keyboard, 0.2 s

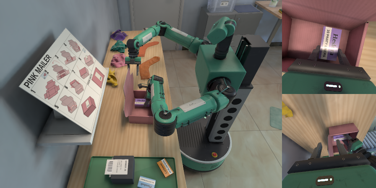R -95 745 984, -6 91 -42, 100 2 -10, 50. L -12 888 833, -38 93 3, 7 0 100, 60. Base. Camera 1734, -3 70 72, 100 5 0

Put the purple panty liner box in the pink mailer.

L> f17 w1 x1
